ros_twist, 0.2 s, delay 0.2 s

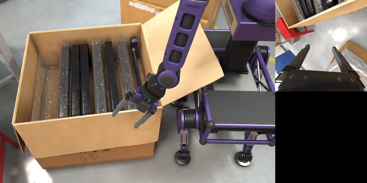R 346 -483 655, 13 -53 -84, 20 84 -50, 80. Camera 815 -443 1416, -61 0 -79, -2 100 1

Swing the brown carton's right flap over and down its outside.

finished: true
